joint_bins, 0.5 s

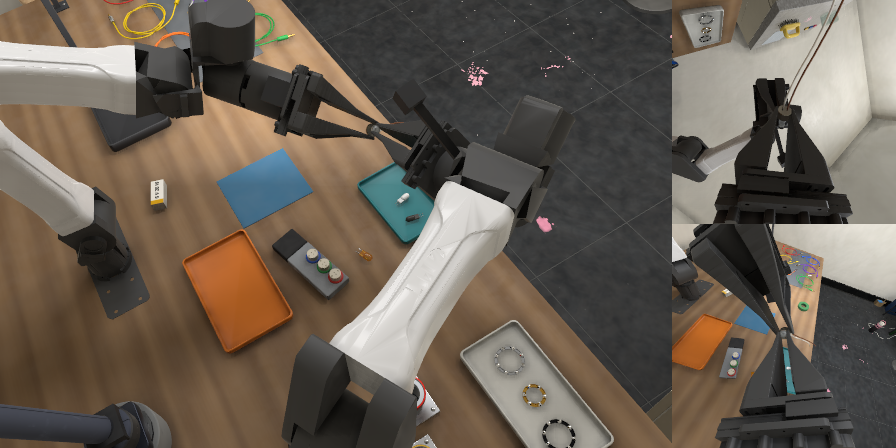R joints 26 44 48 55 28 102, 454 81 255, -15 91 -39, 87 31 38, 8. L joints 17 -13 125 -9 57 -43, 450 109 239, 62 -76 -20, 71 43 56, 16. Camera 225 -341 796, 18 52 -83, 86 -49 -12

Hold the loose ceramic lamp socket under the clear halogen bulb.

128 128 130 125 128 128 18 128 128 128 126 126 130 42
